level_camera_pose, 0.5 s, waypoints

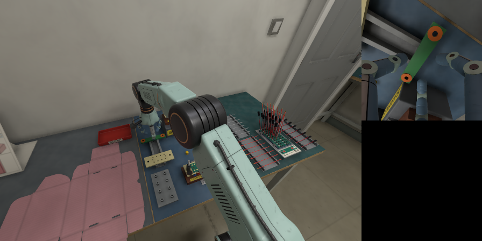R -148 552 520, 1 100 -3, -36 3 93, 51, tips 0 -34 146, 29 17 146, -29 17 146. Base. Camera 611, 0 66 75, 100 0 0
R463638380501600497464503593051t500500500i500500500m500500500 B500500500

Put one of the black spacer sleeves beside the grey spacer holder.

R474619373501600498464503593051m501501500
